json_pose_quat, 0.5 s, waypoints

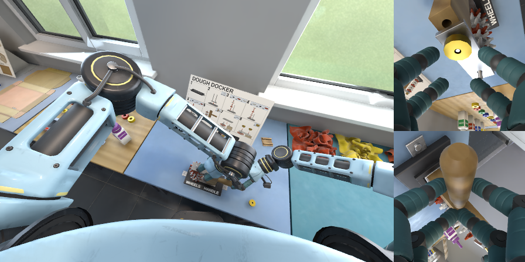R 291 -136 100, -29 77 -57, -74 20 64, 20, tips 19 -18 130, 19 18 131, -19 4 131, -19 -8 131. L 314 -31 190, 25 25 -93, -71 70 0, 37, tips 19 26 131, 19 -27 131, -19 -20 129, -19 20 129. Base. Camera 125 2 704, 56 4 -83, 6 -100 0
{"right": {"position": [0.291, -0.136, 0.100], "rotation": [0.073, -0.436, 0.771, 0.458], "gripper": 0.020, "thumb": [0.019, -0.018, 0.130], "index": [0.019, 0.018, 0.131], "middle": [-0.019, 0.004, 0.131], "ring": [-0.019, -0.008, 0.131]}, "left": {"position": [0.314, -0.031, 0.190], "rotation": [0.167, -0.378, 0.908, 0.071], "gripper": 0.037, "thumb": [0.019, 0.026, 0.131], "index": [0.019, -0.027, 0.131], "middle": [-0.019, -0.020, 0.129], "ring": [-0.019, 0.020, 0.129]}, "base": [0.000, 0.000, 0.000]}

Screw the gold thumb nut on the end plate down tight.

{"right": {"position": [0.290, -0.136, 0.100], "gripper": 0.006, "thumb": [0.019, -0.010, 0.128], "index": [0.020, 0.004, 0.126], "middle": [-0.019, -0.009, 0.124], "ring": [-0.019, 0.005, 0.125]}, "left": {"position": [0.298, -0.028, 0.190], "rotation": [0.093, -0.809, 0.565, 0.135], "gripper": 0.036, "thumb": [0.018, 0.026, 0.131], "index": [0.019, -0.026, 0.131], "middle": [-0.019, -0.026, 0.131], "ring": [-0.019, 0.024, 0.131]}}
